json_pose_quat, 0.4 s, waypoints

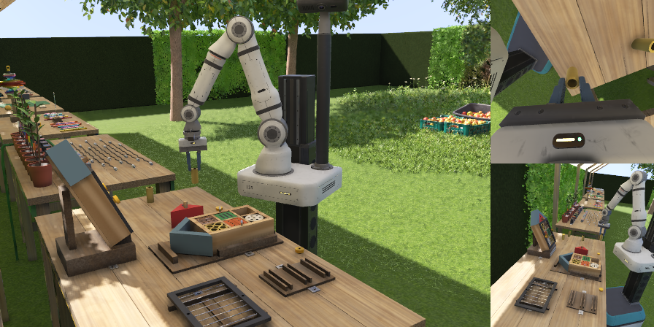R 204 -288 118, -1 1 -100, 67 -74 -1, 26. Base. Camera 1599 877 594, -81 -53 -25, -54 84 -2
{"arm": {"position": [0.204, -0.288, 0.118], "rotation": [0.004, -0.933, -0.359, 0.003], "gripper": 0.026}, "base": [0.000, 0.000, 0.000]}

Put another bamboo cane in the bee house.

{"arm": {"position": [0.305, -0.194, 0.152], "rotation": [0.004, -0.928, -0.373, 0.002], "gripper": 0.000}, "base": [0.000, 0.000, -0.001]}
